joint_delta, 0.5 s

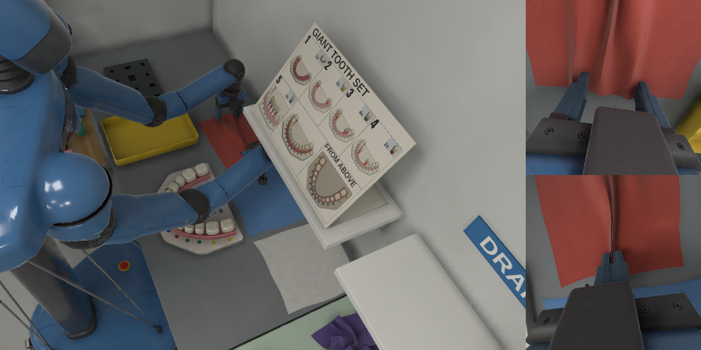R joints -25 40 50 33 -76 -71, 602 154 20, -1 57 -82, 100 2 0, 4. L joints 16 34 66 -1 -104 -105, 598 365 16, -6 0 -100, -100 -1 6, 65. Torso joints 613. Base. Camera 163 -695 1252, 30 50 -81, 92 -38 10

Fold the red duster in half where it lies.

R500503492499504498502 L499510480500509501501 B500500500
